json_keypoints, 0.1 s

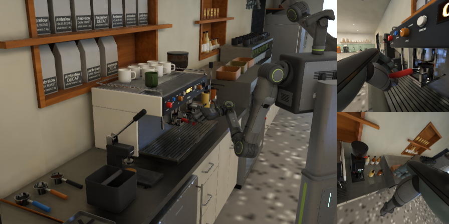R 700 8 883, 0 0 -100, 100 0 0, 114, tips 18 -13 147, 25 124 148, 5 125 149, -15 125 145, -33 123 122. L 389 573 213, 26 72 -64, 53 -66 -53, 15, tips 17 -39 147, 28 -72 149, 7 -72 149, -12 -52 66, -27 -50 61. Camera -1355 1319 892, 90 -31 -31, -32 -95 0
{"right": {"points": [700.1, 8.4, 1002.6, 632.6, 8.1, 882.8, 766.8, 8.2, 882.4], "thumb": [17.7, -12.7, 147.0], "index": [25.1, 124.1, 148.4], "middle": [4.7, 124.7, 149.1], "ring": [-14.9, 125.1, 144.7], "little": [-33.4, 123.0, 122.4]}, "left": {"points": [357.2, 486.3, 290.1, 398.1, 561.3, 204.0, 379.6, 584.6, 222.6], "thumb": [16.9, -38.8, 147.4], "index": [27.7, -71.9, 149.3], "middle": [6.9, -71.5, 148.7], "ring": [-12.2, -51.6, 66.5], "little": [-26.6, -50.1, 60.6]}}

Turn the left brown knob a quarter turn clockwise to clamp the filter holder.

{"right": {"points": [699.0, 8.3, 1002.9, 631.6, 7.9, 883.1, 765.8, 8.1, 882.7], "thumb": [17.7, -12.6, 147.0]}, "left": {"points": [359.9, 493.2, 291.0, 396.1, 573.3, 208.7, 385.2, 586.8, 219.6], "thumb": [18.4, -61.5, 139.5], "index": [26.5, -59.7, 144.6], "middle": [6.5, -62.0, 144.5], "ring": [-12.6, -51.2, 66.8], "little": [-25.9, -49.7, 60.8]}}
